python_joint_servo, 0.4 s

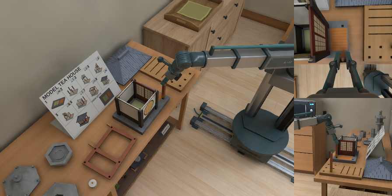R joints 46 96 135 135 -17 -79 44, 555 -615 177, 0 -41 -91, -100 -1 0, 15. Torso joints 573. Base. Camera 1373 -176 1182, -52 -35 -78, -56 83 0
arm.servo_j([0.803, 1.682, 0.135, 0.135, -0.290, -1.377, 0.769])
arm.gripper.move(0.015)
torso.move(0.573)
base.move(0.000, 0.000, 0.000)

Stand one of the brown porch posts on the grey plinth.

arm.servo_j([0.803, 1.663, 0.134, 0.134, -0.292, -1.356, 0.776])
arm.gripper.move(0.040)
